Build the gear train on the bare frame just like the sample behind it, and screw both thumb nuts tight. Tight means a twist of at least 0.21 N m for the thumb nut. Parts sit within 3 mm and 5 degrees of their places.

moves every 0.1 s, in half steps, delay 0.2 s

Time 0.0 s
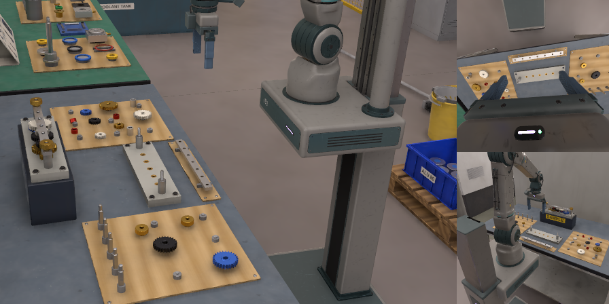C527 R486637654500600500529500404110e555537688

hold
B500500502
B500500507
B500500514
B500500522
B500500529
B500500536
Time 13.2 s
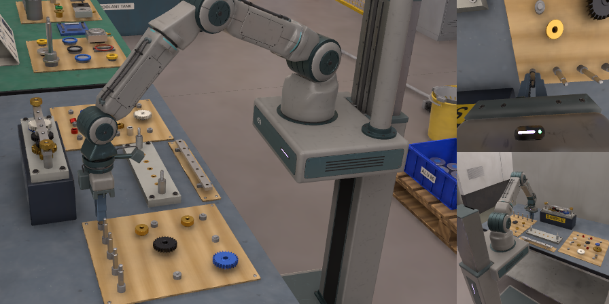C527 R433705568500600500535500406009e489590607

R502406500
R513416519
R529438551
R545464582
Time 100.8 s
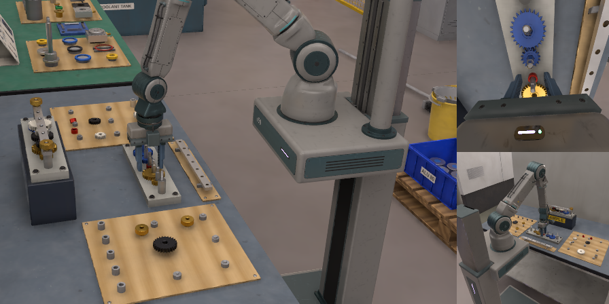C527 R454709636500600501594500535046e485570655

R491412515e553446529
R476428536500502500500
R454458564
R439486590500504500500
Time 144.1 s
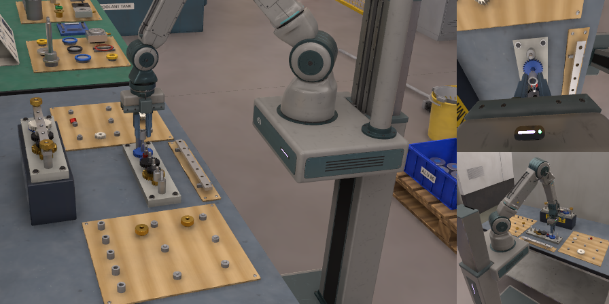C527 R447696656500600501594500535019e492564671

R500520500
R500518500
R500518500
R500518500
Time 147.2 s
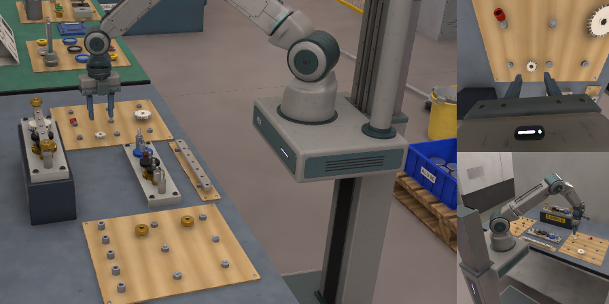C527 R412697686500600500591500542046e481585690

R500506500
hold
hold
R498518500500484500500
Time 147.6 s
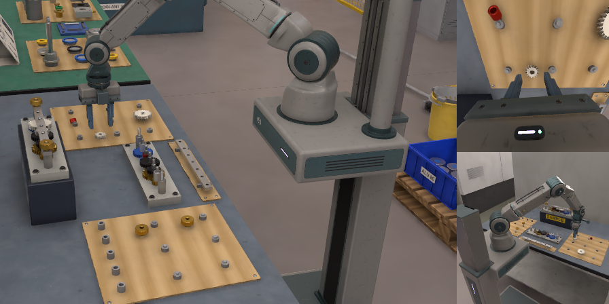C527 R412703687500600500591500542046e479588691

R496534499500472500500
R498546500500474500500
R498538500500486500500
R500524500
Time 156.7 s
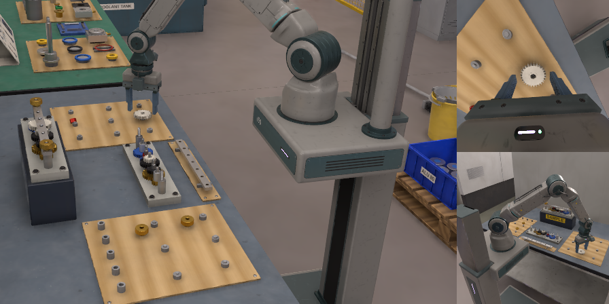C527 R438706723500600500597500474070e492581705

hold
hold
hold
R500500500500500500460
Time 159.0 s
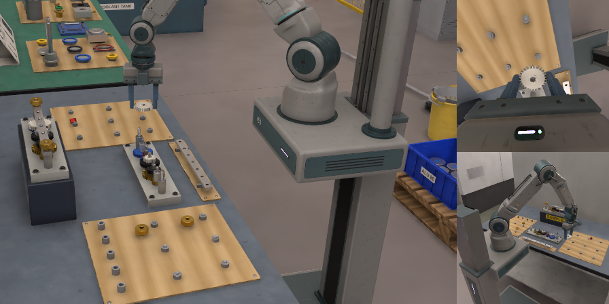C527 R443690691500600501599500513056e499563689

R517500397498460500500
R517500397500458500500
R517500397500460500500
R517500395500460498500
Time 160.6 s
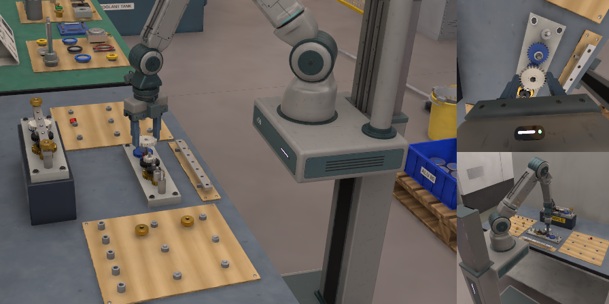C527 R450695647500600500573500568056e493563670

R500524502
R500522498
R500520498
R500512498
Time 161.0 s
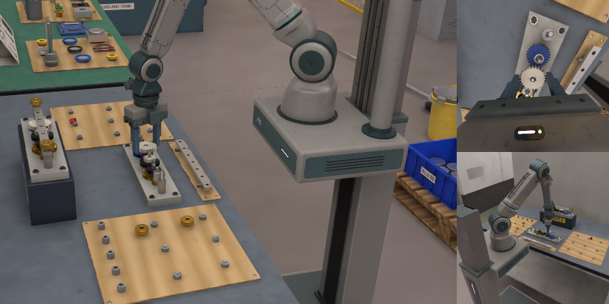C527 R450699647500600501573500568056e489566669

hold
R500500500
hold
hold
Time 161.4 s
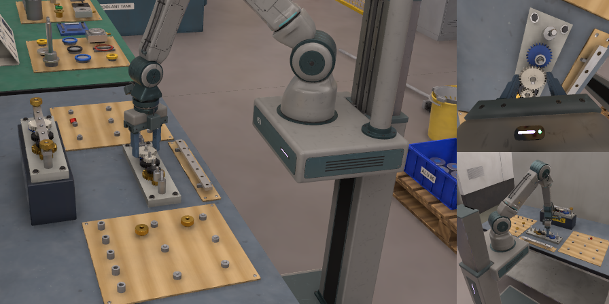C527 R450702647499600501573500568056e488567668

R500500500500500500515
R500500500500500500511
hold
hold
R500484500
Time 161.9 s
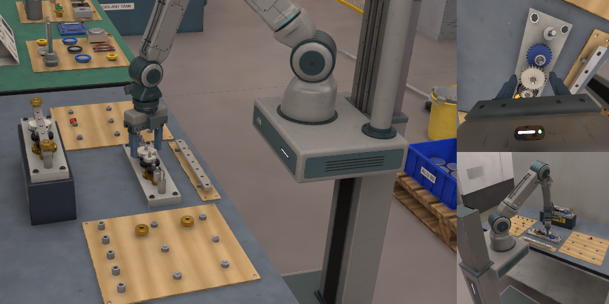C527 R450702647499600501573500568067e488567668

R500454500
R487438514
R462444537500502500500
R437466561500504500500
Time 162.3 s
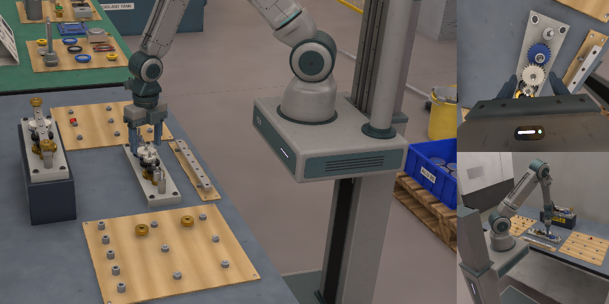C527 R449695647499600501573500568067e492563670

R424484573498506500500
R421496578500506500500
R419500580500506500500
R417502579500506500500
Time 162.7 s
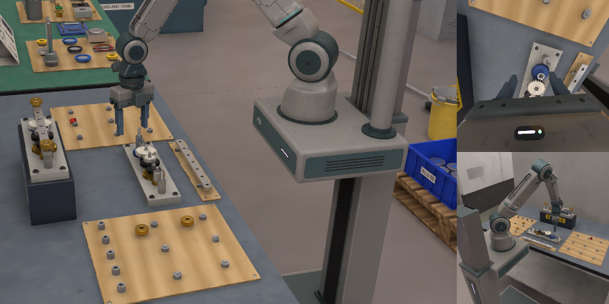C527 R436690661500600500576500565067e491567680

R417500579500506500500
R419500580500506500500
R419500580502506500500
R419500580502506502500
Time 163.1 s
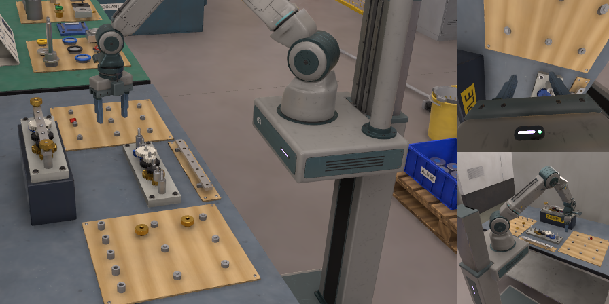C527 R421690674500600500578500563067e487574686

R417500579502506502500
R419500580500506502500
R419502580500506500500
R419504578500506500500
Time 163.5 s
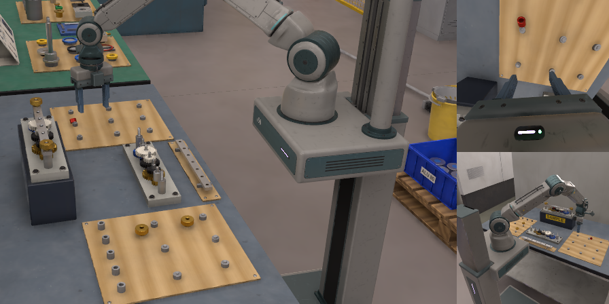C527 R405690690500600501580500559067e481585692

R422510572
R437524559502504502500
R462548535
R483560515
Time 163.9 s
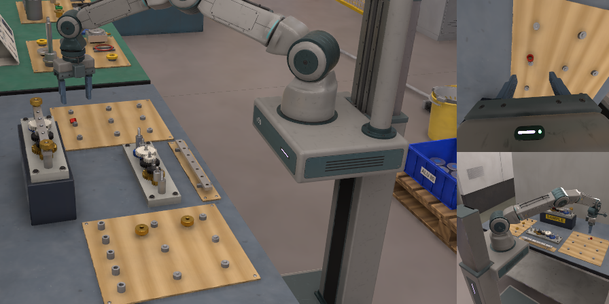C527 R389691706500600500582500557067e474605695

R493560503
R496544499
R500524500
R500506500
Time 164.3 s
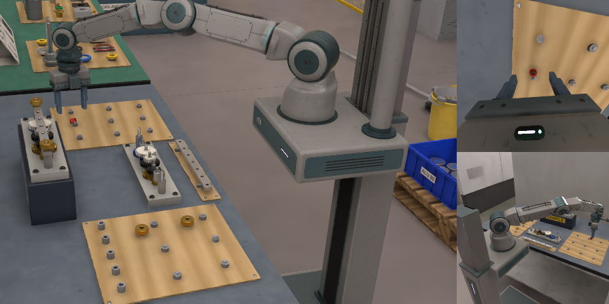C527 R386703709500600500583500556067e469620693

hold
hold
R500510500496504497465
R502520500495508495500
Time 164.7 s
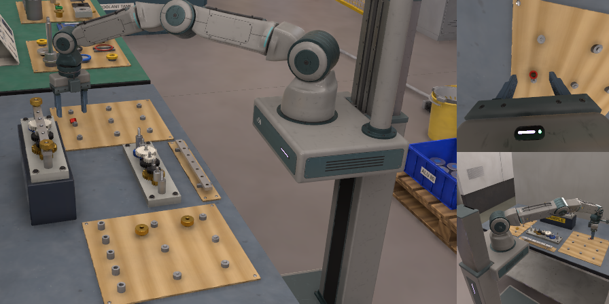C527 R386704709499600501583500556067e469622693

R502530500495506495500
R500526500
R500516500
R500506500
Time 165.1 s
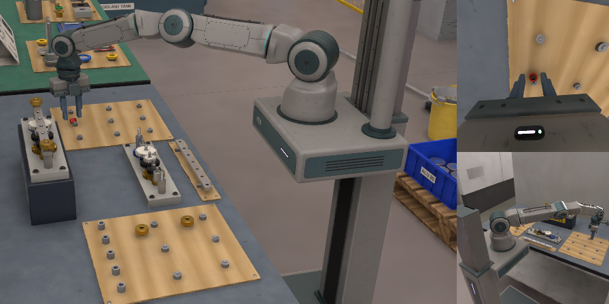C527 R386708709502600498585500553032e468628692

hold
hold
R500500500500500500468
hold
hold
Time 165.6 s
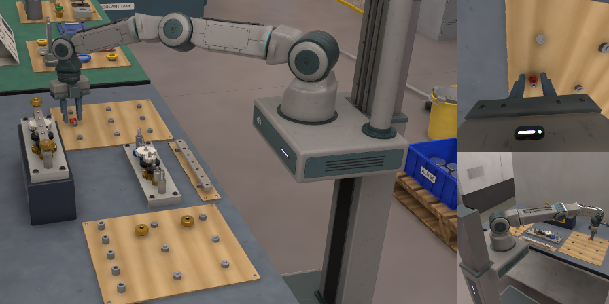C527 R386710709502600498585500553032e468631691

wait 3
R500482498
R500452500
R500420500
R505406497
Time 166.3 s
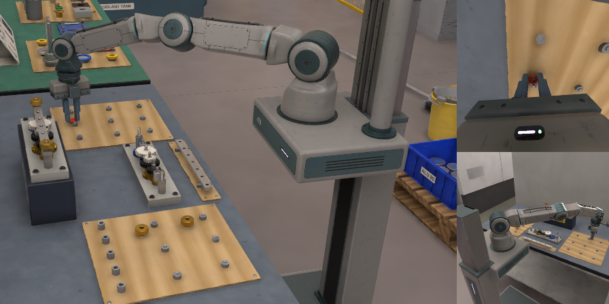C527 R386709709502600497585500553019e468630691

R514420482502502500500
R529450465505502503500
R545474450509504504500
R555486438513504505500
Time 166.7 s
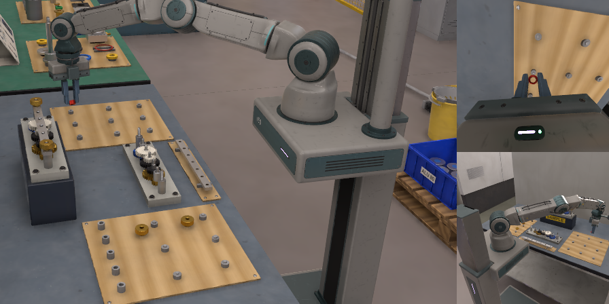C527 R387693708502600498585500553019e470615693

R566492425515506505500
R577498413517506507500
R581498412519506508500
R579498412519506506500
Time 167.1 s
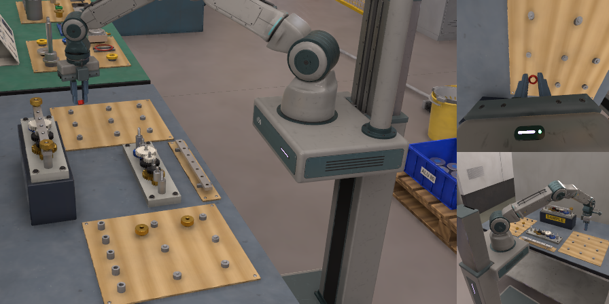C527 R397689696498600507587498550019e477592690

R577500411517506505500
R577500411517506505500
R579498412519506508500
R579496412519506508500
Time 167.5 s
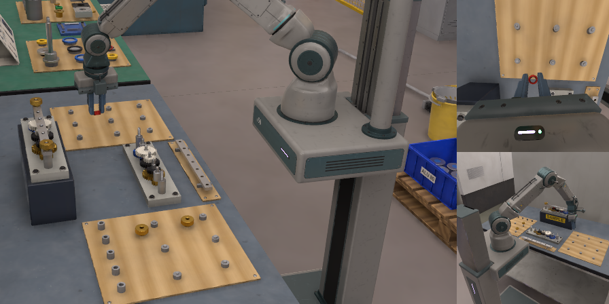C527 R412689678493598520589497546019e483575674

R579498412519506508500
R577498413519506508500e534476403
R577498413519506508500e535482405
R577498413518506510500e537488407
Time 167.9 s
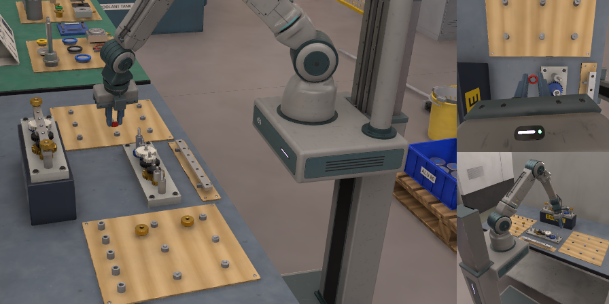C527 R430689659488593534591497541019e491565648

R577498413518506510500
R577498413518506510500
R577498413518506510500
R563508429515506507500
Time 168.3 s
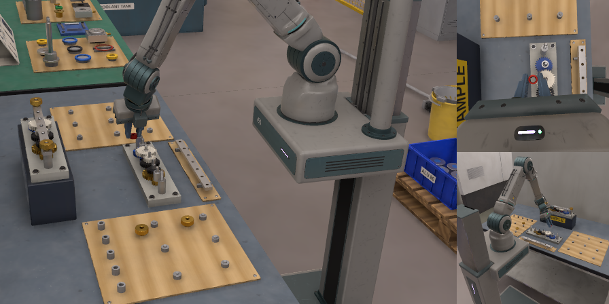C527 R443689643483588545592498538019e496563635

R544522452509504504500
R521526478
R508516491
R502504498500500500500
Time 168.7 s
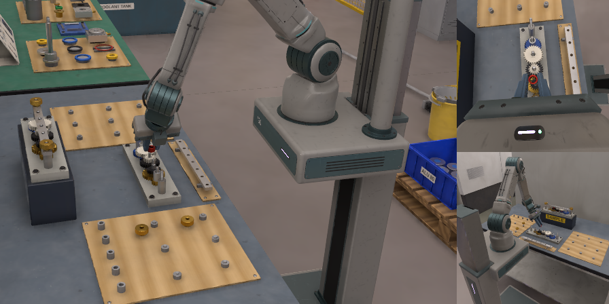C527 R456690629480582554594500535019e502565620

hold
hold
R500506502
R500514502500500498500
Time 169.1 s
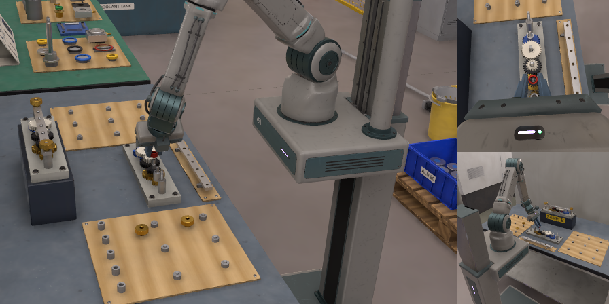C527 R457692628480581555594499535019e501566618

R500520502
R500524500
R500524500
R500524498
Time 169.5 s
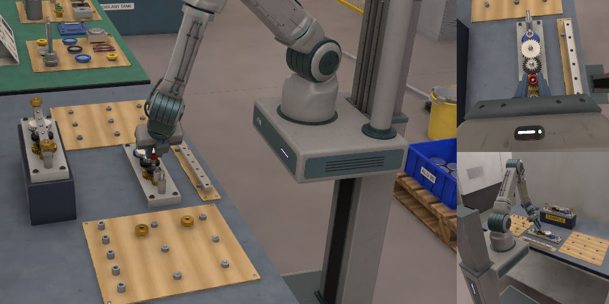C527 R457694628481581555594498534019e500568618

R498522498
R500520500
R500514500
hold
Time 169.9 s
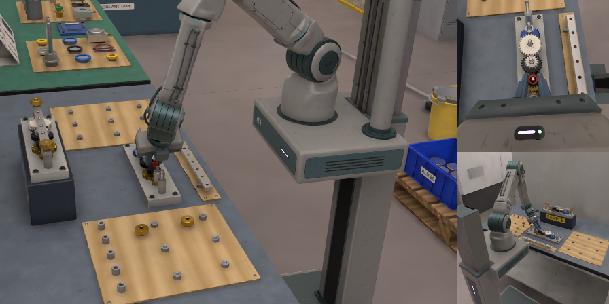C527 R457699628481582555594498534019e498571615

hold
hold
R500500502500500500517
hold
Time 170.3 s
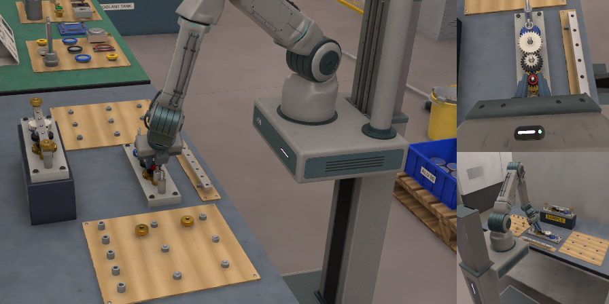C527 R457701628481582555594499535019e497573614

hold
hold
R500494500
R500466500
R504438503
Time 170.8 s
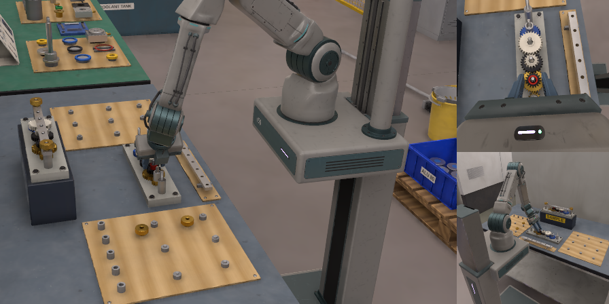C527 R457701628481582555594499535036e497572614

R513426515492500498500
R524436531485500495500
R534458544473502491500
R541478551466502487500
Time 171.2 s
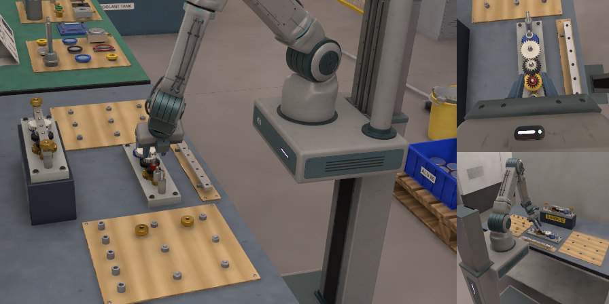C527 R459690630482583552594499535036e504561624

R544490554460500486500
R546494554460500486500
R546494554460500486500
R545494552462500486500
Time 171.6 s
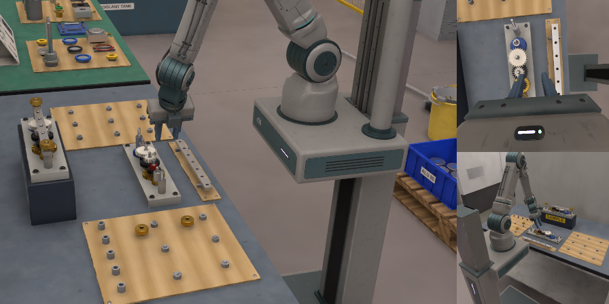C527 R467685640489594531594499535036e510551643

R539494549464502487500
R535494542469502490500
R520496524481500494500
hold
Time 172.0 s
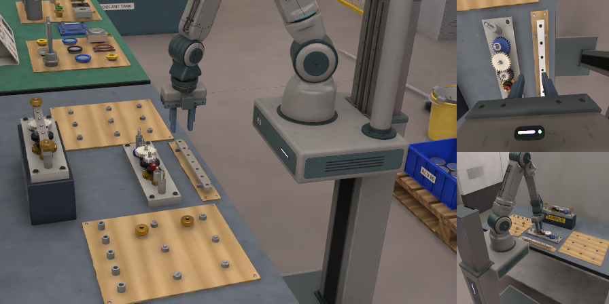C527 R475684649497600509594500534036e513547658

hold
hold
hold
R507524495
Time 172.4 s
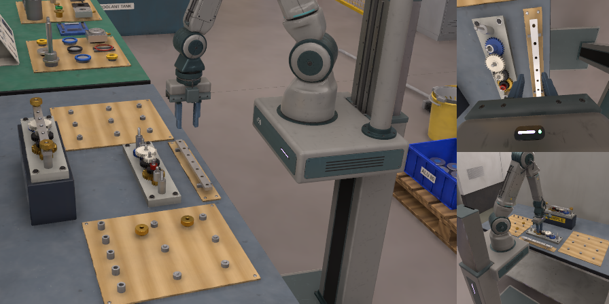C527 R477684652500600501594500534036e515547666

R513550488
R518576481
R520584480
R520582484
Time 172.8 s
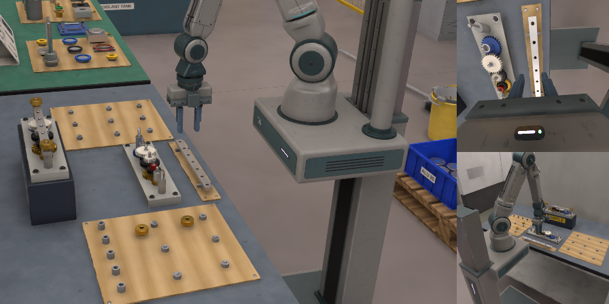C527 R478688651500600501594500534036e510549665

R513572488
R507556495
R502540498
R500520500500500500500
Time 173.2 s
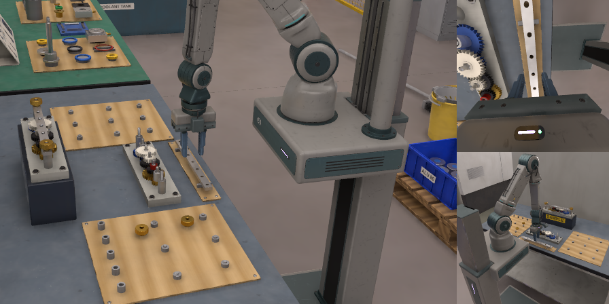C527 R482704647500600500594500534036e496559653

hold
hold
hold
R500500500500500500464
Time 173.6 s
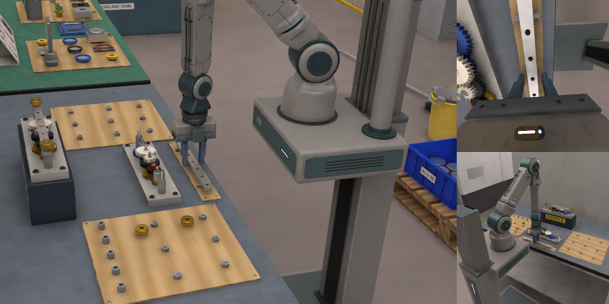C527 R482710647500600500594500534036e491564648

hold
hold
hold
hold
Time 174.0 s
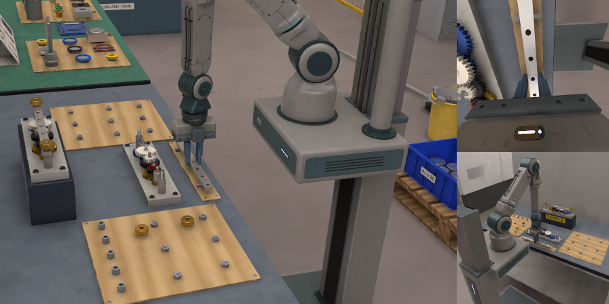C527 R482710647500600500594500534019e491564648

hold
R500494500
R500468500
R500436500
R495412497e576432556
R485408495
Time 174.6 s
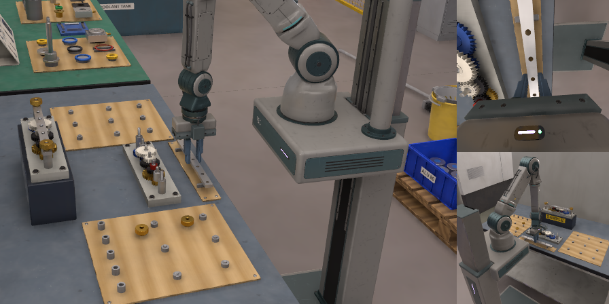C527 R482706647500600501594500534020e493562650

R451434482
R415464469
R392488460
R390496460
